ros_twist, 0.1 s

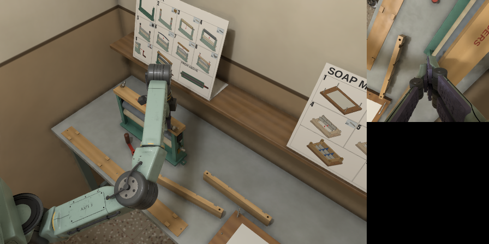R 753 115 1042, 0 0 -100, 65 76 0, 0. Base. Camera 423 -562 1911, 34 57 -75, 84 -54 -2

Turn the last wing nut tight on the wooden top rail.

twist: {linear: {x: 0.131, y: 0.016, z: 0.001}, angular: {x: 0.00, y: 0.00, z: 0.00}}
gripper: {position: 0.000}
cmd_vel: {linear: {x: 0.000, y: 0.000}, angular: {z: 0.00}}
